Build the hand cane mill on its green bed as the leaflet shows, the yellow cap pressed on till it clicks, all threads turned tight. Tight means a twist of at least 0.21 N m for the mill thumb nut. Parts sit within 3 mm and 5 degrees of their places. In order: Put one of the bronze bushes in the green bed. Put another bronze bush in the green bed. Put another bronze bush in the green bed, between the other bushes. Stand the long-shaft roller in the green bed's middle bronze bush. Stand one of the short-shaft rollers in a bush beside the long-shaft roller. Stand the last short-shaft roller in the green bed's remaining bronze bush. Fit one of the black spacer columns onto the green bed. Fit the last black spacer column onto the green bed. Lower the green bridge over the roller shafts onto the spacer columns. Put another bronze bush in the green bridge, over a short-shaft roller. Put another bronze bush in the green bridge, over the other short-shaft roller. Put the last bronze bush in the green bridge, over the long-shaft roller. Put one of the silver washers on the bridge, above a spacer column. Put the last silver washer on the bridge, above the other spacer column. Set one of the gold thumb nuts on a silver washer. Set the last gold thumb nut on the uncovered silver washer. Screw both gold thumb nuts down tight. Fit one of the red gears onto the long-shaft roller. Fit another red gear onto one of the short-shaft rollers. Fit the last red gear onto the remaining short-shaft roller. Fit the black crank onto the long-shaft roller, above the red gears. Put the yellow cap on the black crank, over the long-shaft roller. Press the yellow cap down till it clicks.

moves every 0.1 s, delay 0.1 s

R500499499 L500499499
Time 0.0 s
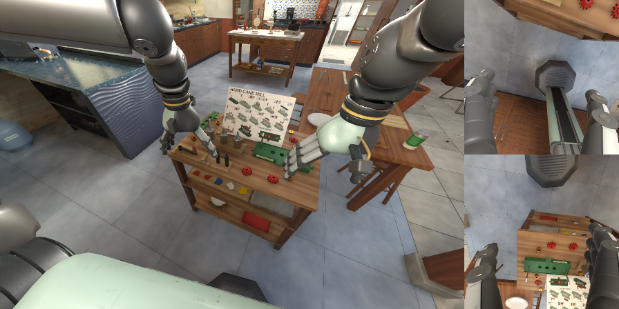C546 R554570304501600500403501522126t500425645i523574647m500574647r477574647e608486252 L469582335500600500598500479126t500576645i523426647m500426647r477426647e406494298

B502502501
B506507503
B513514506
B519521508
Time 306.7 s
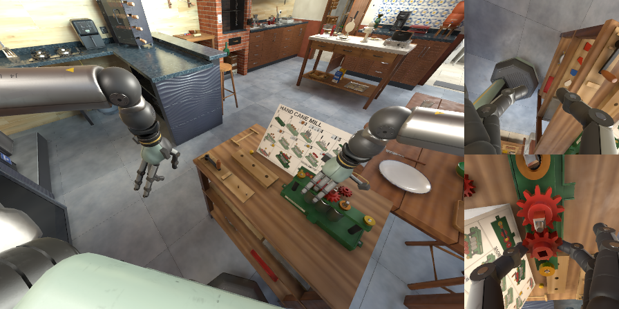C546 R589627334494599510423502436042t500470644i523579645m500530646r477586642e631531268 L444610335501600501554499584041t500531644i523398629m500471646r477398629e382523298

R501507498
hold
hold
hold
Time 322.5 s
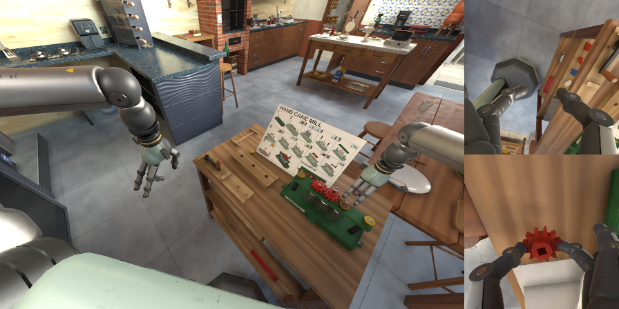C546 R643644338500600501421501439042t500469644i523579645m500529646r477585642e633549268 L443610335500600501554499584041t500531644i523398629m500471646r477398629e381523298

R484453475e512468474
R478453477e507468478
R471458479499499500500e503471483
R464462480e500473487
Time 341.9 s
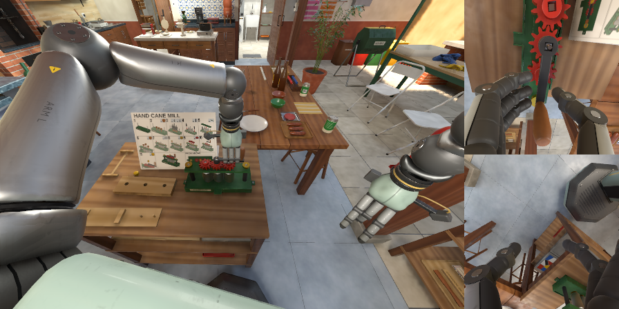C546 R600609299500600500425500434060t500460645i523603629m500538647r477602629e640524240 L500615361499600507497493600028t500524645i523478647m500479646r477478646e437519326

hold
Lm500499501r500499500
Lt500506502i500490503m500493503r500490503
Lt500522505i500469504m500477505r500469504
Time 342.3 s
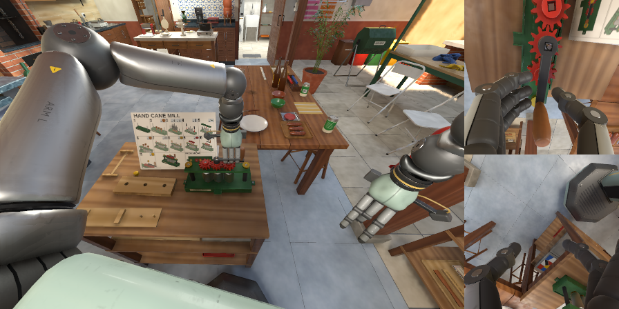C546 R600609299500600500425500434060t500460645i523603629m500538647r477602629e640524240 L500615361499600507497493600029t500524645i523478647m500478647r477478646e437519326

Lt500540503i500442495m500461502r500442496
Lt500544498i500435483m500457498r500435483
Lt500533495i500451480m500469495r500451480
Lt500519495
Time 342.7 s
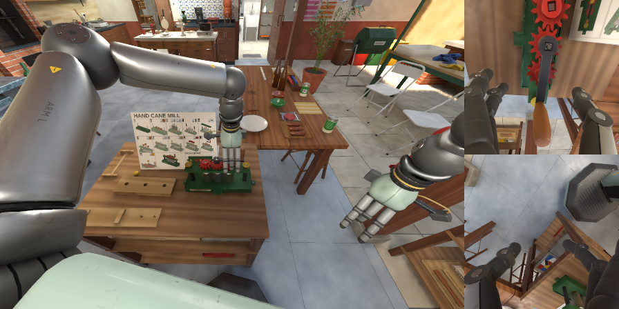C546 R600609299500600500425500434060t500460645i523603629m500538647r477602629e640524240 L500615361499600507497493600117t500567648i523408638m500432649r477409638e437519326

Lt500509497i500491492r500489491
Li500496496
L498498499t500501499m500501500
L492492500499501500500t500497499m500505500
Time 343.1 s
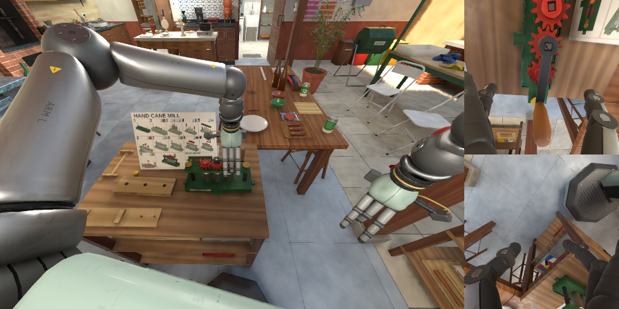C546 R600609299500600500425500434060t500460645i523603629m500538647r477602629e640524240 L500615361499600507497493600126t500574646i523402633m500427647r477398629e437519326

L484484500497502499500t500493499m500508500e490491495
L473482501496503499500t500491500m500510500e481489492
L464485501496503499500t500490500m500510500
L468494501497503500500t500491500m500510500
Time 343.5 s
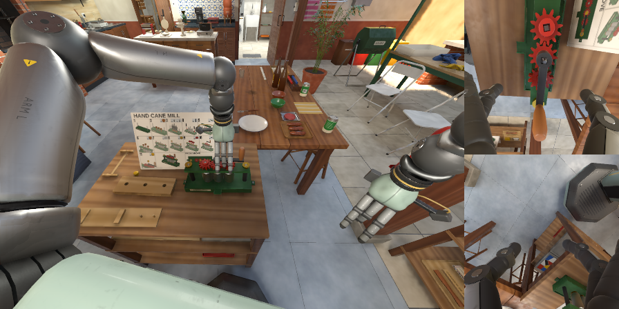C546 R600609299500600500425500434060t500460645i523603629m500538647r477602629e640524240 L489609361500600502500498600109t500565645i523402633m500438647r477398629e428515323

L479502500t500493500m500511500
L491505500t500494500m500511500
L497502499500500500500t500494500m500511500
Lt500493500m500511500
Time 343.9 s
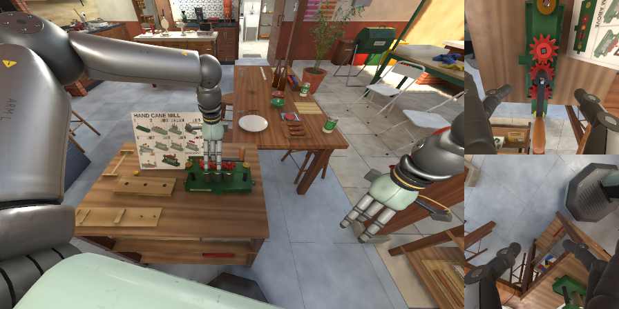C546 R600609299500600500425500434060t500460645i523603629m500538647r477602629e640524240 L484610361500600500502500600088t500557646i523402633m500451647r477398629e424515322

Lt500492499m500511500
L499499499t500491499m500512500
Lt500491500m500512500
Lt500491500m500511500
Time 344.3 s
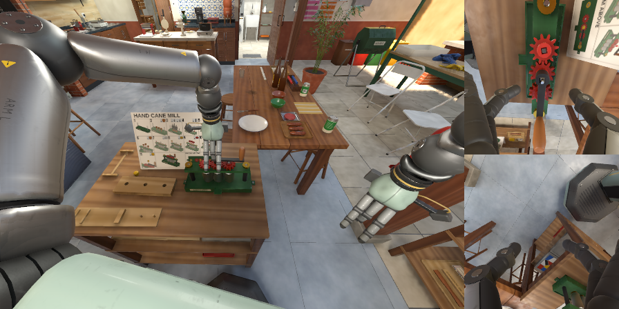C546 R600609299500600500425500434060t500460645i523603629m500538647r477602629e640524240 L484610361500600500502500600066t500548645i523402633m500465647r477398629e424515322

Lt500491500m500505500
Lt500491500m500504500
Lt500491500
Lt500490500
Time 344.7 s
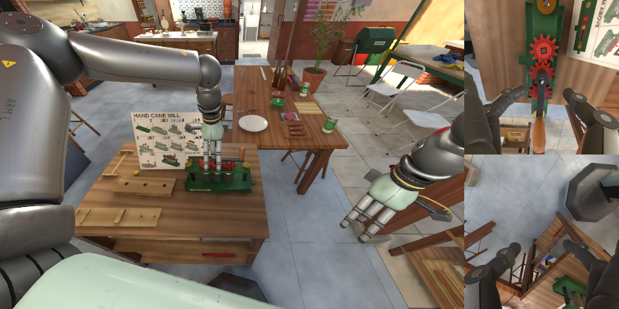C546 R600609299500600500425500434060t500460645i523603629m500538647r477602629e640524240 L484610361500600500502500600050t500539645i523402633m500471647r477398629e424515322

Lt500497499m500506498r500500501
Lt500490498i500498498m500517495r500502502
L499501499t500498500i500496496m500499500r500500501
L499509499t500498500m500498501
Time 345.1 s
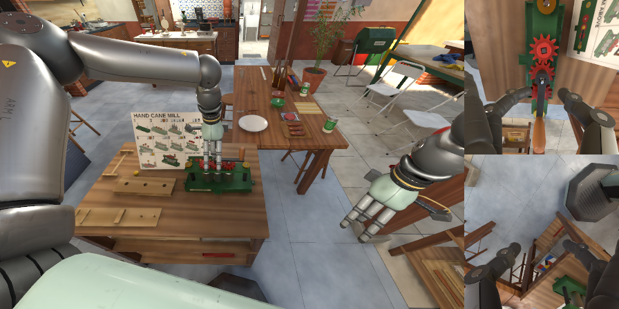C546 R600609299500600500425500434060t500460645i523603629m500538647r477602629e640524240 L484610361500600500502500600033t500531644i523402634m500481644r477398630e424515322

L500518499t500499500i500493494m500491502
L500519499t500499500
L499517500i500496496
L499514499i500499499
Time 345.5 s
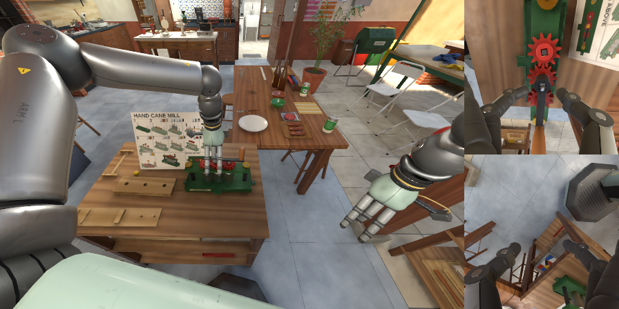C546 R600609299500600500425500434060t500460645i523603629m500538647r477602629e640524240 L484617361500600500502500600040t500531644i523397629m500473646r477398629e425519324

L499512499
L499507499
hold
hold
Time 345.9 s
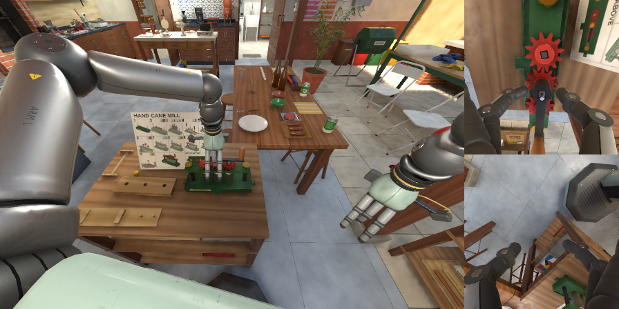C546 R600609299500600500425500434060t500460645i523603629m500538647r477602629e640524240 L484621361500600500502500600040t500530644i523397629m500473646r477398629e425522325

Lt500499500m500501500
Lt500496500m500505500
Lt500492500m500508500
Lt500490500m500510500
Lt500490500m500504500
Lt500496500
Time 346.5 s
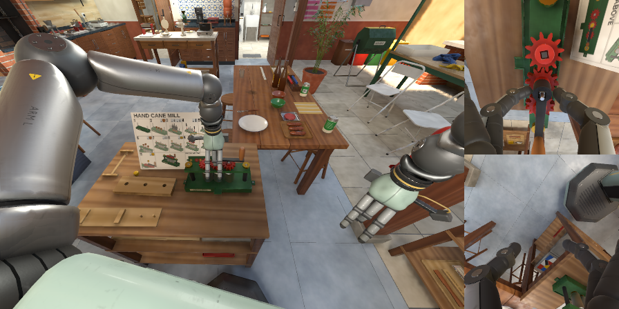C546 R600609299500600500425500434060t500460645i523603629m500538647r477602629e640524240 L484621361500600500502500600026t500523645i523397629m500480647r477398629e425522325

Lt500494498i500502502m500512496r500502502
Lt500486494i500505504m500526489r500506505
Lt500479490i500506505m500535482
Li500506505m500533483r500506505
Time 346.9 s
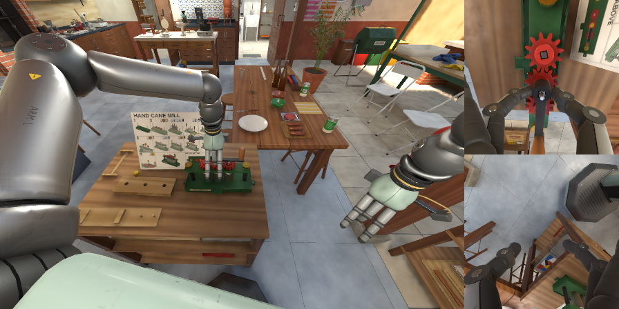C546 R600609299500600500425500434060t500460645i523603629m500538647r477602629e640524240 L484621361500600500502500600022t500521645i523401632m500482646r477401632e425522325

Lt500478491i500506505m500534483r500506505
Li500506505r500506505
L499499499500499500500i500507505r500506505
hold
